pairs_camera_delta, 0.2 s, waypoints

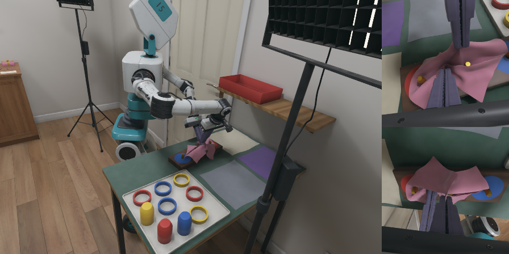R 66 69 1160, -31 62 72, -82 22 -53, 2. L 69 100 1237, 30 95 -9, -83 21 -52, 2. Base. Camera 723, 8 -87 -48

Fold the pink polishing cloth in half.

R: position x=+9 y=+10 z=+0 rotation rx=-0.1 ry=+0.2 rz=-0.2 grip=-1 | L: position x=-3 y=+20 z=+18 rotation rx=+2.6 ry=-1.4 rz=+1.6 grip=-2 | base forward=+0 left=+0 turn_left=+0.0
